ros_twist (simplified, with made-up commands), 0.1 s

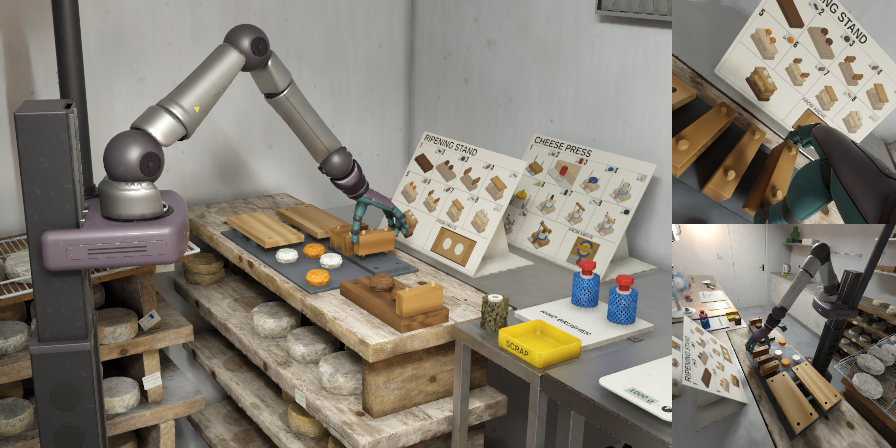R 609 320 78, 3 1 -100, 93 37 3, 94, tips 20 -8 123, 21 102 123, 4 101 124, -13 114 117, -29 112 97. Base. Camera 156 -1744 768, 16 94 -30, 99 -17 0

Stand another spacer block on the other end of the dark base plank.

twist: {linear: {x: -0.051, y: -0.159, z: 0.057}, angular: {x: 0.00, y: 0.00, z: 0.00}}
gripper: {position: 0.080}
thumb: {thumb_x: 0.000, thumb_y: 0.000, thumb_z: 0.000}
index: {index_x: 0.000, index_y: 0.000, index_z: 0.000}
middle: {middle_x: 0.000, middle_y: 0.000, middle_z: 0.000}
ring: {ring_x: 0.000, ring_y: 0.000, ring_z: 0.000}
little: {little_x: 0.000, little_y: 0.000, little_z: 0.000}
cmd_vel: {linear: {x: 0.000, y: 0.000}, angular: {z: 0.00}}
